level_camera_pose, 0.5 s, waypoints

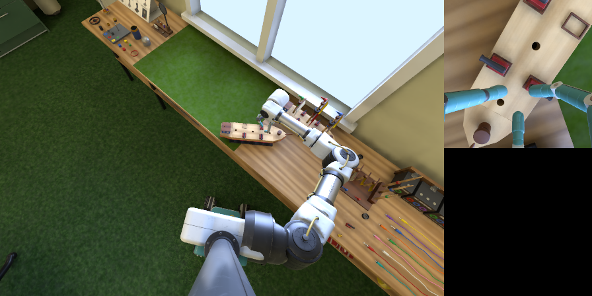R 257 1064 541, 1 100 3, 8 -3 100, 32, tips 0 -22 200, 19 11 200, -19 11 200. Base. Camera 1194, 0 93 36, 100 0 0
R564766385501600503508497600032t500500500i500500500m500500500 B500500500

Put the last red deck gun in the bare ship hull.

R598765344501600501508499600031t500501499i500501500
